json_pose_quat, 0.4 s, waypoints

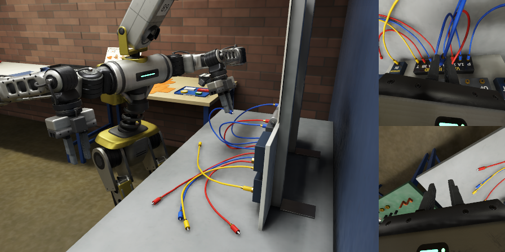R 314 -431 206, 14 1 -99, 0 100 1, 29. L 385 172 198, 38 -1 -92, 10 99 3, 12. Base. Camera 993 -767 569, -61 70 -37, 76 65 -1
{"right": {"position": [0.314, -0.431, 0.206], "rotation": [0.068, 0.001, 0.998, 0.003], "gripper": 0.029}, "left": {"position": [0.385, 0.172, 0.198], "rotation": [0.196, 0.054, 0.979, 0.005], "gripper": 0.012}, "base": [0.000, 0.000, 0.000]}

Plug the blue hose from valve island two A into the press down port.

{"right": {"position": [0.314, -0.432, 0.206]}, "left": {"position": [0.441, 0.251, 0.208], "rotation": [0.248, -0.112, 0.962, 0.035], "gripper": 0.000}}
